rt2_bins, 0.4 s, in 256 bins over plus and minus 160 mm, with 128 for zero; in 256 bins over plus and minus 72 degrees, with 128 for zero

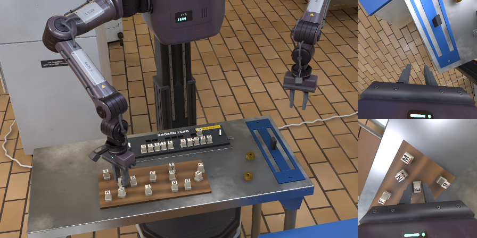R 453 -388 37, 0 0 -100, -88 -47 0, 28. L 405 295 120, 0 0 -100, -68 -73 0, 34. Base. Camera 1735 -615 1118, -79 27 -55, 35 94 -4

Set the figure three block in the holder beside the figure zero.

0 128 128 128 128 128 128 255 128 128 128 128 128 128 176 128 128 128
